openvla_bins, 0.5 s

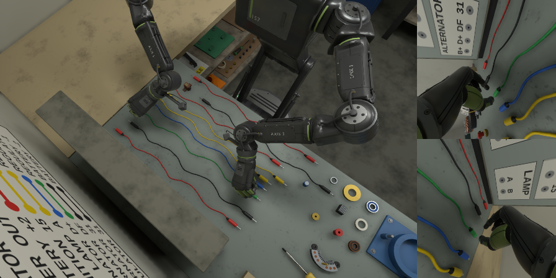R -281 -124 1006, -48 -7 88, -62 74 -27, 9, tips 15 30 125, 15 63 126, 6 44 74, -10 40 66, -21 39 59. L 148 180 872, 53 64 55, 62 -74 27, 9, tips 15 -30 125, 15 -64 126, 6 -44 74, -10 -40 66, -21 -39 59. Base. Camera 922, -5 -37 -93

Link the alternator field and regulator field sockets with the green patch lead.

131 134 151 128 128 128 25 128 128 128 128 128 128 128 128 128 128 128 128 128 128 128 130 137 144 126 128 128 25 128 128 128 128 128 128 128 128 128 128 128 128 128 128 128 128 128 128
